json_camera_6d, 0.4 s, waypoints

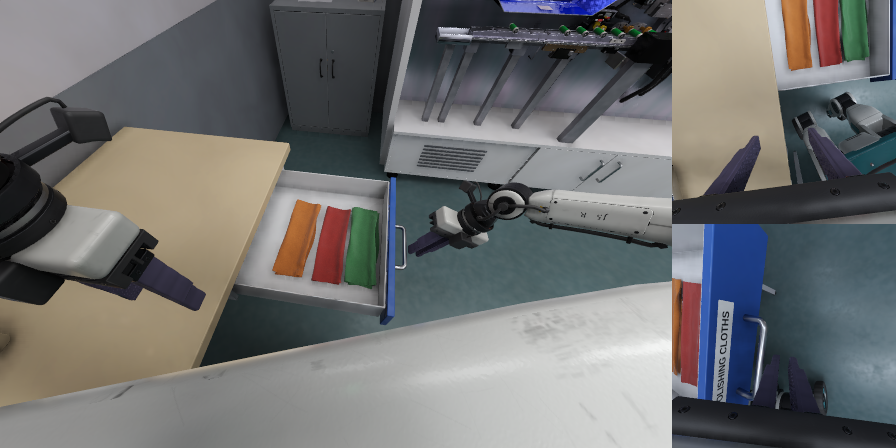R 226 74 633, -42 46 79, 90 35 27, 15. L -231 93 299, 0 56 83, 99 12 -8, 80. Base. Head -10 56. Camera 1311, 0 -56 -83
{"right": {"position": [0.226, 0.074, 0.633], "rotation": [0.148, -0.819, 0.555, 0.897, 0.347, 0.273], "gripper": 0.015}, "left": {"position": [-0.231, 0.093, 0.299], "rotation": [0.148, -0.818, 0.556, 0.989, 0.124, -0.081], "gripper": 0.080}, "base": [0.000, 0.000, 0.000], "head": [-0.176, 0.976]}

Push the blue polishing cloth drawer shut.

{"right": {"position": [0.213, 0.072, 0.633], "rotation": [0.148, -0.819, 0.554, 0.898, 0.346, 0.272], "gripper": 0.015}, "left": {"position": [-0.231, 0.093, 0.299], "rotation": [0.147, -0.817, 0.557, 0.989, 0.123, -0.080], "gripper": 0.080}, "base": [0.000, 0.000, 0.000], "head": [-0.176, 0.974]}
